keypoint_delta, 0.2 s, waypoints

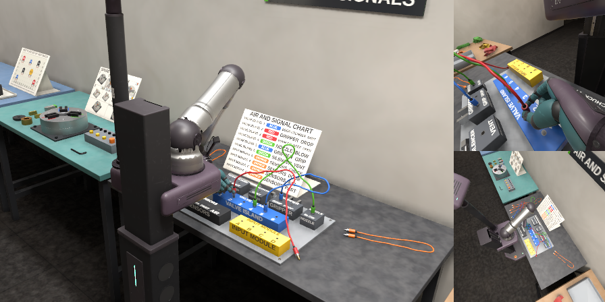R 39 838 1540, 77 63 -9, -11 0 -99, 1, tips 14 36 124, 16 59 126, 7 45 63, -10 43 56, -22 42 51. Base. Camera 1726, 1 40 92, 100 -2 0

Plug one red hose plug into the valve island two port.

R501502499499500497500500506t505528488i505471486m500500501r500500500l500500500 B500500500
